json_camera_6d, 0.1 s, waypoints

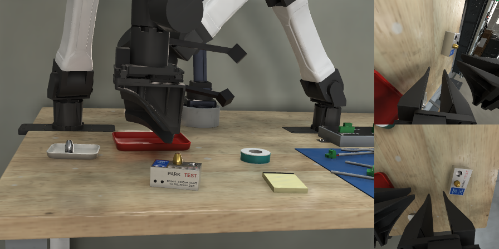R -20 -1 741, -7 97 23, 19 23 -95, 26. L -31 13 813, -15 71 -69, -6 -70 -71, 27. Camera 226, 5 -98 -20
{"right": {"position": [-0.020, -0.001, 0.741], "rotation": [0.980, 0.022, 0.199, 0.189, 0.234, -0.954], "gripper": 0.026}, "left": {"position": [-0.031, 0.013, 0.813], "rotation": [0.987, 0.066, -0.146, -0.058, -0.705, -0.707], "gripper": 0.027}}

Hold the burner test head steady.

{"right": {"position": [-0.020, 0.000, 0.740], "rotation": [0.980, 0.022, 0.199, 0.189, 0.234, -0.954], "gripper": 0.026}, "left": {"position": [-0.033, 0.011, 0.811], "rotation": [0.987, 0.066, -0.146, -0.058, -0.705, -0.707], "gripper": 0.027}}
